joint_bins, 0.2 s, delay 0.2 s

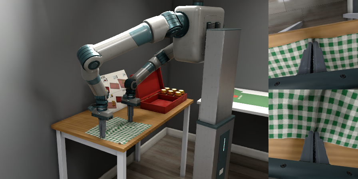R joints 57 -5 -112 73 -120 66 -9, 447 128 14, 1 0 -100, 98 17 1, 2. L joints 52 61 -109 101 -127 46 -22, 393 422 14, 0 0 -100, 99 17 0, 3. Torso joints 935. Base. Camera -737 1334 700, 67 -70 -26, -72 -69 1

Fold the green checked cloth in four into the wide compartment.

137 135 132 142 132 134 130 1 136 131 132 140 133 141 129 8 128 128 128 128
